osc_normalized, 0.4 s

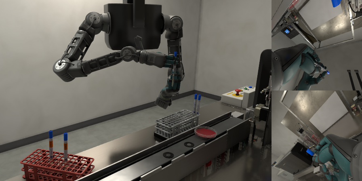R 433 75 1220, -16 97 -20, 99 15 -4, 7, tips 16 35 125, 23 56 125, 6 57 124, -10 43 56. L 432 79 1158, 8 -2 100, -99 9 8, 16, tips 15 -31 124, 24 -62 125, 6 -63 125, -10 -40 66. Base. Camera 1466 -450 1398, -91 29 -28, 30 95 1

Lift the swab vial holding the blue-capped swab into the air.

[0.000, 0.000, -0.008, 0.000, 0.000, 0.000, 1.00, 0.000, 0.000, 0.000, 0.000, 0.000, 0.000, 0.000, 0.000, 0.000, 0.000, 0.000, 0.000, 0.000, 0.000, 0.000, 0.000, 0.000, 0.000, 1.00, 0.007, -0.056, -0.013, -0.007, 0.030, -0.009, 0.000, 0.034, -0.012, 0.000, 0.001, -0.026, 0.000, 0.000, 0.000]
